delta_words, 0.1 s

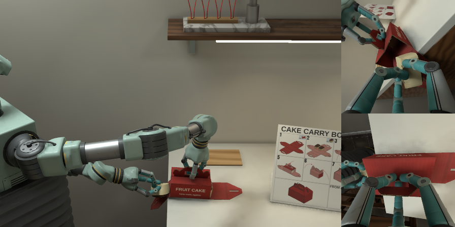R 81 1016 1367, -16 98 10, 81 19 -55, 9, tips 0 -13 147, 10 7 146, -10 7 146. L -50 1056 1359, 95 30 11, -4 47 -88, 23, tips 0 19 142, -14 8 124, -20 -11 147. Base. Camera 1102, 0 48 88, 100 0 0

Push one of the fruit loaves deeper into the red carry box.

R right 2 down 3 near 1 tipaway 0 open 3t500500500i501503501m500503502 L right 3 down 4 away 3 tipaway 1 open 3t500503500i499500499m500500500 B500500500
